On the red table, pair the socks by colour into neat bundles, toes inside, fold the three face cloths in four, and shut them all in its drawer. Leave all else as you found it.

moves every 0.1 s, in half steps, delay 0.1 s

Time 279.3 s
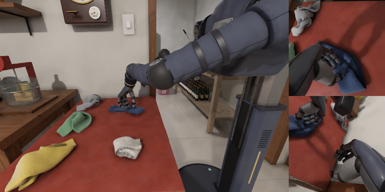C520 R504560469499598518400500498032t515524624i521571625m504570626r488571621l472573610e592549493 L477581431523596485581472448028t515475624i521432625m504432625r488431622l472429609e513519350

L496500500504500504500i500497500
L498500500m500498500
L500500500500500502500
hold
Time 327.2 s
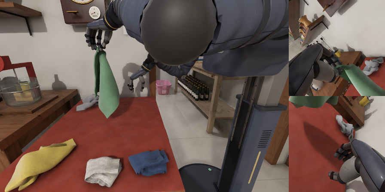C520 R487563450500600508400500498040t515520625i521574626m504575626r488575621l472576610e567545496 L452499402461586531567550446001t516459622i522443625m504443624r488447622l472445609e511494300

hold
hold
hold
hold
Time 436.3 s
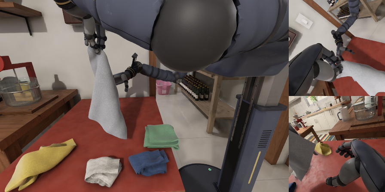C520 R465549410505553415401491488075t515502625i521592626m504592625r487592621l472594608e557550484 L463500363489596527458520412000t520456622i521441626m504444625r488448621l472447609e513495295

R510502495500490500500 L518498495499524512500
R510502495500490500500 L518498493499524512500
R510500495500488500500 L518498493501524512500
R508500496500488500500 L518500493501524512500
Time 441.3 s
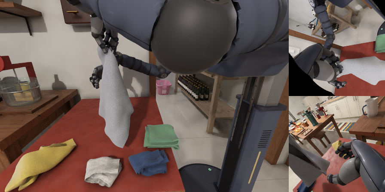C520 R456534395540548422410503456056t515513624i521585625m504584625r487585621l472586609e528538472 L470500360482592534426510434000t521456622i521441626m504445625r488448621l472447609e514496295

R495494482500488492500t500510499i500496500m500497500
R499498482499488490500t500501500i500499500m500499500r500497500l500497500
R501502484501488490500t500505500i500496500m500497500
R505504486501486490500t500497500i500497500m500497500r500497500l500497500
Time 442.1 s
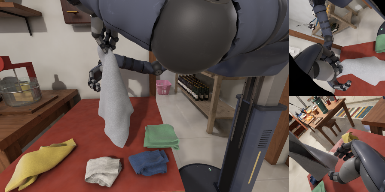C520 R458534389562542433423517439042t515522624i521578626m504579625r487578621l472580609e519531464 L470500360483592534426510434000t521456622i521441626m504445625r488448621l472447609e514496295

R512508495502490492500t500495500i500498500m500497500
R508506496502494496500
hold
hold
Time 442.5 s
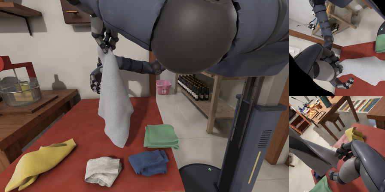C520 R460536388567540437426520435043t515518624i521576625m504576625r487577621l472579609e518530462 L470500360483592534426510434000t521456622i521441626m504445625r488448621l472447609e514496295

R500498500500500500500
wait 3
R504502498
R506504496
R512506491
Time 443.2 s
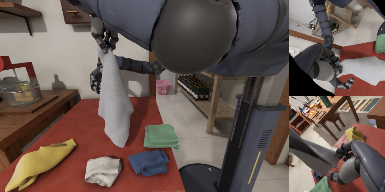C520 R460536387567540437426521435044t515517624i521576626m504576625r487577621l472579609e518531462 L470500360483592534426510434000t521456622i521441626m504445625r488448621l472447609e514496295

R517508485t500501500i500499500l500499500
R521512481t500500501
R523514479
R523514477
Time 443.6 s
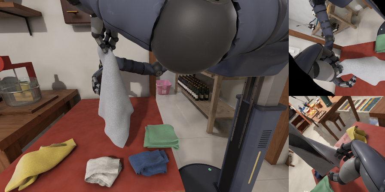C520 R464538384567540437426520435043t515518624i521575626m504576625r487577621l472579609e521534462 L470500360483592534426510434000t521456622i521441626m504445625r488448621l472447609e514496295

R523514477t500501500m500499500r500499500
R523514477
R523514479
R521512479
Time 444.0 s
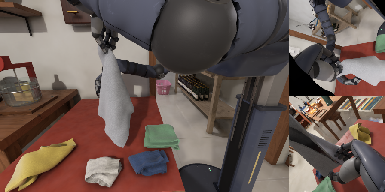C520 R468541379567540437426520435042t515518625i521575626m504576625r487576621l472578609e523537461 L470500360483592534426510434000t521456622i521441626m504445625r488448621l472447609e514496295

R519510483
R513506487
R508504494
R504502496
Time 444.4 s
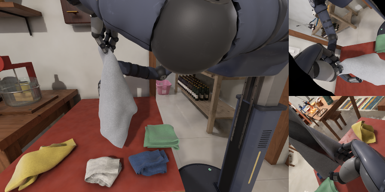C520 R472543376567540437426520435042t515518625i521575626m504575625r487576621l472578609e525539460 L470500360483592534426510434000t521456622i521441626m504445625r488448621l472447609e514496295

hold
R502500500
hold
hold
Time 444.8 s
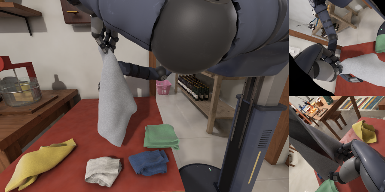C520 R472543375567540437426520435042t515518625i521575626m504575625r487576621l472578609e525540460 L470500360483592534426510434000t521456622i521441626m504445625r488448621l472447609e514496295

hold
hold
hold
hold
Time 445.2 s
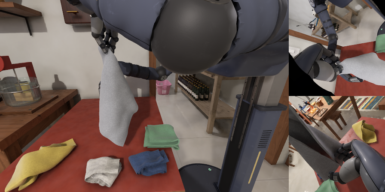C520 R472543375567540437426521435042t515518625i521575626m504575625r487576621l472578609e525540460 L470500360483592534426510434000t521456622i521441626m504445625r488448621l472447609e514496295

hold
hold
hold
hold
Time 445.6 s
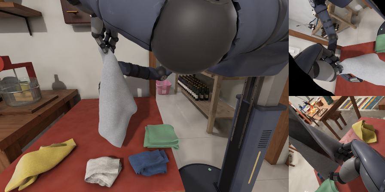C520 R472543375567540437426521435042t515518625i521575626m504575625r487576621l472578609e525540460 L470500360483592534426510434000t521456622i521441626m504445625r488448621l472447609e514496295

R500500500
hold
hold
hold
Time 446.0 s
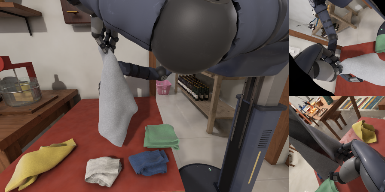C520 R472543376567540437426521435042t515518625i521575626m504575625r487576621l472578609e525540460 L470500360483592534426510434000t521456622i521441626m504445625r488448621l472447609e514496295

hold
hold
hold
hold
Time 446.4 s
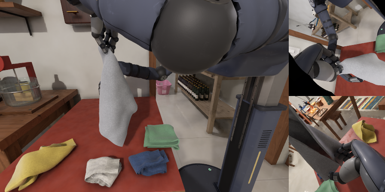C520 R472543375567540437426521435042t515518625i521575626m504575625r487576621l472578609e525540460 L470500360483592534426510434000t521456622i521441626m504445625r488448621l472447609e514496295

hold
hold
hold
hold
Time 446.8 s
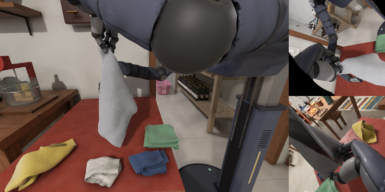C520 R472543375567540437426521435042t515518625i521575626m504575625r487576621l472578609e525540460 L470500360483592534426510434000t521456622i521441626m504445625r488448621l472447609e514496295

hold
hold
hold
hold
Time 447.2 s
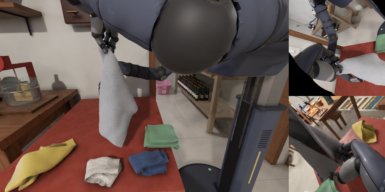C520 R472543375567540437426521435042t515518625i521575626m504575625r487576621l472578609e525540460 L470500360483592534426510434000t521456622i521441626m504445625r488448621l472447609e514496295

hold
hold
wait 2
R494496504
R488492509
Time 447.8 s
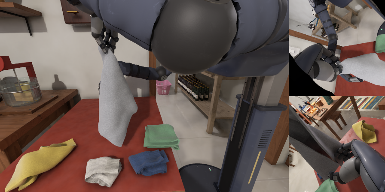C520 R472543376567540437426521435042t515518625i521575626m504575625r487576621l472578609e525539460 L470500360483592534426510434000t521456622i521441626m504445625r488448621l472447609e514496295

R479484515498502502500
R469480522498506502500 L500498500502500502500
R463476528496508502500
R466478530494508502500 L498498500500498500500
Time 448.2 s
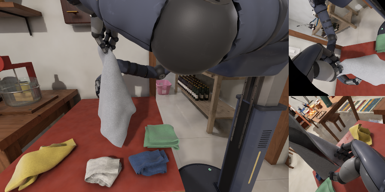C520 R466539380564539434424519438042t515518625i521575626m504575625r487576621l472578609e523537461 L470500360482592535426510434000t521456622i521441626m504445625r488448621l472447609e514496295

R470482532494510502500e497490518 L498496500500496500500
R478488533494512502500 L498494500
R490496537492512502500 L496494500500496500500
R498502536492512502500t500499500i500501500m500501500r500501500 L494492500500492498500
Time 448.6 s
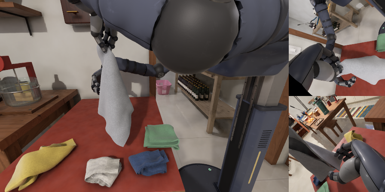C520 R461536387558537427419514443042t515518625i521575626m504575625r487576621l472578609e524536465 L469499360481592534427510432000t521456622i521441626m504445625r488448621l472447609e514496295

R502508540490514503500 L492486502500488494500
R504512540488516503500t500498500i500502500m500502500l500501500 L488482503498484492500
R504518540486518501500 L484480503497480490500
R506520538486520501500t500498500i500502500m500502500r500502500l500502500 L482478503499476490500
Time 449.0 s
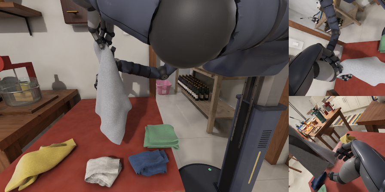C520 R461539395548532418413509452045t515517625i521577626m504577625r487577621l472579609e532542471 L466496361482594531436513424000t521456622i521441626m504445625r488448621l472447609e513494296

R506522534488518501500 L482478503499476488500
R506522528488518501500l500502500 L484480501499476488500
R505522520488516501500t500499500 L484482503499476490500e500482496
R507524514490514501500t500499500i500501500m500501500 L486486501502478492500
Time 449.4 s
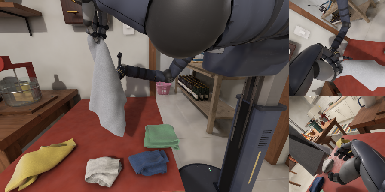C520 R462543401536524410407504464048t515516625i521578626m504578625r487579621l472581609e542548473 L463491361485595527452517414000t520456622i521441626m504445625r488448621l472447609e512490296

R507522510490514501500 L488488501502480492500
R506524508490514501500 L488488501502480494500
R504526508492512500500 L486488503504480494500
R504526508492512500500t500499500r500501500 L488490505504480494500
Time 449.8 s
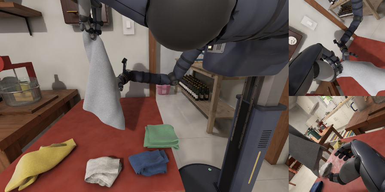C520 R462547402528519406404502472049t515515625i521579625m504579625r487579621l472581609e548552472 L460489361486595526465520409000t520456622i521441626m504444625r488448621l472447609e512489295

R504526506494512500500 L488492505504482494500
R504522504494510500500 L492494502502484494500
R504516500496506500500 L494496500502488496500
R502510500 L496498500502492498500
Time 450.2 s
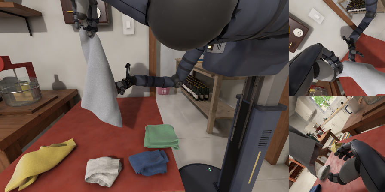C520 R463553403520515403402500480050t515514625i521579625m504579625r487580621l472581609e555555470 L458488362488596527478524405000t520457622i521441626m504444625r488448621l472447609e513489295

hold
R500502500
hold
hold
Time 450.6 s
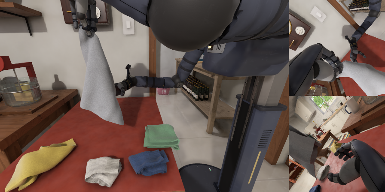C520 R463553403520515403402500480050t515514625i521579625m504579625r487580621l472581609e555555470 L458488362488595527480524405000t520456622i521441626m504444625r488448621l472447609e513489295

hold
hold
hold
hold
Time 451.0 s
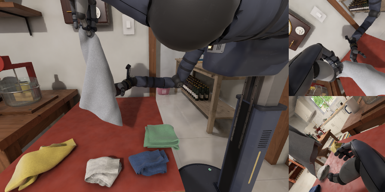C520 R463553403520515403402500480050t515514625i521579625m504579625r487580621l472581609e555555470 L458488362488595527480524405000t520456622i521441626m504444625r488448621l472447609e513489295

hold
hold
hold
hold
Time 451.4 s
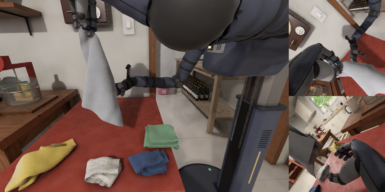C520 R463553403520515403402500480050t515514625i521579625m504579625r487580621l472581609e555555470 L458488362488595527480524405000t520456622i521441626m504444625r488448621l472447609e513489295

hold
hold
hold
hold
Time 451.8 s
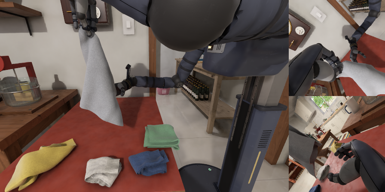C520 R463553403520515403402500480050t515514625i521579625m504579625r487580621l472581609e555555470 L458488362488595527480524405000t520456622i521441626m504444625r488448621l472447609e513489295

hold
hold
hold
hold
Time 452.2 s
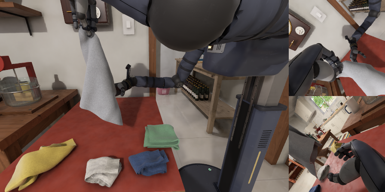C520 R463553403520515403402500480050t515514625i521579625m504579625r487580621l472581609e555555470 L458488362488595527480524405000t520456622i521441626m504444625r488448621l472447609e513489295

hold
hold
hold
hold
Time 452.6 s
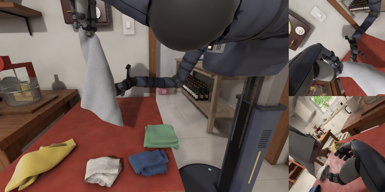C520 R463553403520515403402500480050t515514625i521579625m504579625r487580621l472581609e555555470 L458488362488595527480524405000t520456622i521441626m504444625r488448621l472447609e513489295

hold
hold
hold
R502498496498500498500
R501496488496498496500
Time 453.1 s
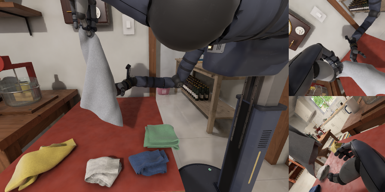C520 R463553403520514403402500480050t515514625i521579625m504579625r487580621l472581609e555555470 L458488362488595527480524405000t520456622i521441626m504444625r488448621l472447609e513489295

R503492478496496492500
R502488468495494490500
R504488458493492488500
R505488454493492488500
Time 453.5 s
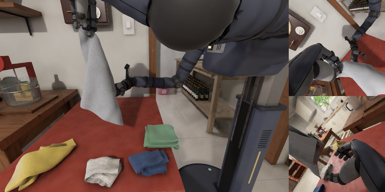C520 R464551398524510403403505476050t515514625i521579625m504579625r487580621l472581609e552555467 L458488362488595527480524405000t520456622i521441626m504444625r488448621l472447609e513489295

R509492451495494490500
R509496451498496492500
R511498451498498494500
R511500453500498496500t500501500i500499500r500499500l500499500
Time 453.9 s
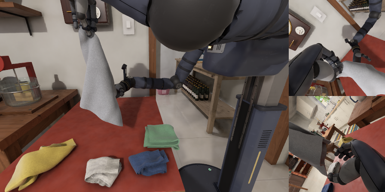C520 R465550388529505404405511472050t515514625i521579625m504579625r487580621l472581609e551556462 L458488362488595527480524405000t520456622i521441626m504444625r488448621l472447609e513489295

R513500453m500499500e496500496
R515500451500500498500m500501500r500498500e492496506
R517502453t500505499i500498500m500499500e496498502
R518502455500500498500t500502500m500498500r500498500l500499500e498500496
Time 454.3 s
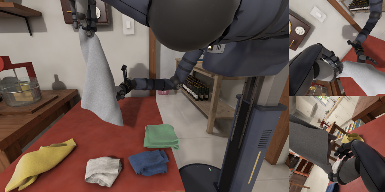C520 R468550377529504404405513471049t515515625i521578626m504579625r487578621l472580609e550556462 L458488362488595527480524405000t520456622i521441626m504444625r488448621l472447609e513489295

R518502457t500505500i500497500m500498500e498500492
R514502463t500499500i500499500m500498500e494498498
R511502473t500499500e492496504
R507502486i500501500e492496508
